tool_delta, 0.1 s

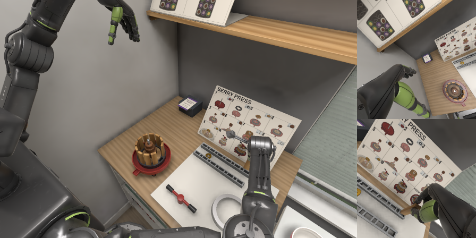R 295 642 435, 0 100 1, 60 -1 80, 0, tips 15 37 124, 17 57 125, 7 44 64, -10 41 57, -22 41 52. L -186 211 616, -10 97 -20, -49 -23 -84, 96, tips 15 12 123, 21 -106 124, 4 -106 125, -13 -107 122, -28 -104 102. Base. Camera 1651, -2 69 72, 100 2 0

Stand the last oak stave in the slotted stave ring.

R527487458500499481501t501510497i501490496m500501499r500501499l500500500 L500501500500500500500 B500500500
